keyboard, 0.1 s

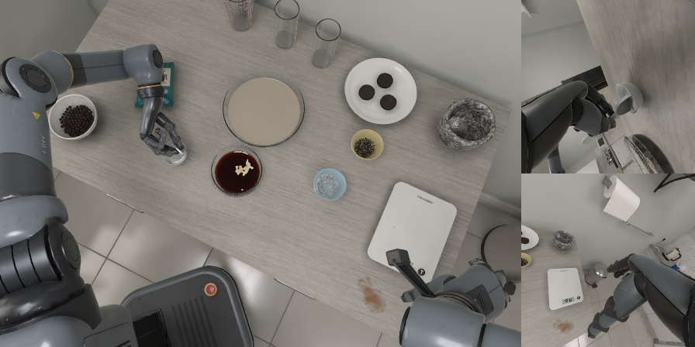R 275 647 -17, 0 100 0, 95 0 32, 96, tips 17 -13 122, 29 106 123, 6 107 125, -18 107 121. L -229 974 309, 69 42 -59, 70 -21 68, 0, tips 17 -40 124, 24 -55 125, 6 -53 123, -14 -43 57. Camera 1053, -1 97 24, 100 1 0

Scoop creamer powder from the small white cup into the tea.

L> a2 s2 i3 l2
